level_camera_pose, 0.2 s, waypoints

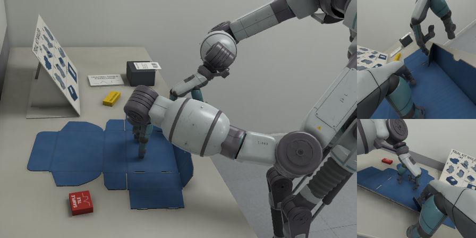R 88 694 1195, 3 98 -20, -99 1 -13, 52, tips 21 9 153, 21 108 155, 8 54 93. L -51 750 1090, -1 100 0, 17 1 -99, 46, tips 20 -12 152, 21 -102 154, 8 -54 92. Base. Camera 772, 5 50 86, 99 -10 0
R522673549503598480401501487052t500500500i500500500m500500500 L487687522499600500517501401046t500500500i500500500m500500500 B500500500

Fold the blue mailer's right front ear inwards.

R529677545503598480401500486051i501499499m500500501 L488694522500600498517498401046t501498501i501498500m500500499
